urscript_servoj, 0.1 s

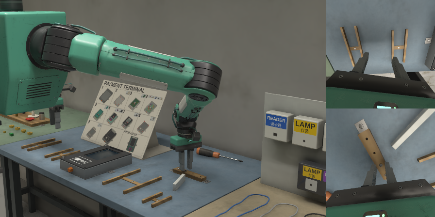R joints 72 51 -105 97 -107 63 -23, 543 -302 33, 0 0 -100, -96 26 0, 22. L joints 43 67 -72 133 60 -84 50, 366 287 121, 0 1 -100, -26 -97 -1, 60. Torso joints 784. Base. Camera -654 -1344 638, 70 68 -23, 70 -72 0
servoj([1.2524, 0.8882, -1.8331, 1.6981, -1.8669, 1.0976, -0.3946]) # right
rq_move(203) # right
servoj([0.7531, 1.1693, -1.2522, 2.3283, 1.0432, -1.4669, 0.8772]) # left
rq_move(116) # left
set_torso([0.784])
set_base([0.000, 0.000, 0.0000])

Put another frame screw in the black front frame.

servoj([1.2409, 0.8838, -1.8352, 1.6905, -1.8764, 1.0867, -0.3928]) # right
set_base([0.000, 0.000, -0.0003])
